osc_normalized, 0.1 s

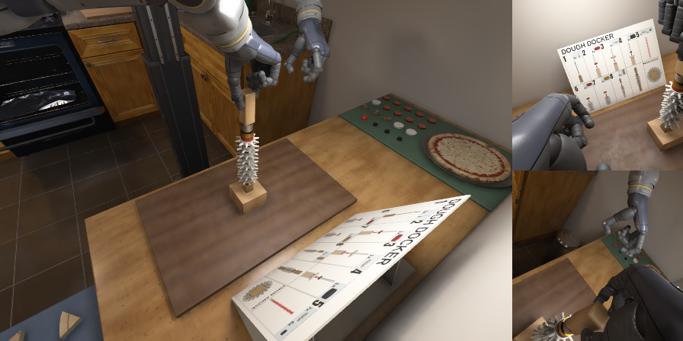R 521 -8 355, 0 0 -100, -36 93 0, 18, tips 15 24 125, 15 70 125, 6 43 74, -10 40 66, -21 39 59. L 441 193 315, 0 -41 -91, -100 0 0, 30, tips 16 -16 107, 16 -78 108, 6 -44 74, -10 -40 66, -22 -39 59. Base. Camera 878 -225 584, -57 39 -72, 55 84 2

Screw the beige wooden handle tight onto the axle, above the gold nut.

[-0.003, 0.002, 0.001, -0.004, -0.004, -0.225, 0.77, 0.000, 0.008, 0.000, 0.000, -0.007, 0.000, 0.000, 0.000, 0.000, 0.000, 0.000, 0.000, 0.000, 0.000, 0.000, 0.000, 0.000, 0.000, 0.000, 0.000, 0.000, 0.38, 0.000, 0.000, 0.000, 0.000, 0.000, 0.000, 0.000, 0.000, 0.000, 0.000, 0.000, 0.000, 0.000, 0.000, 0.000, 0.000, 0.000, 0.000]
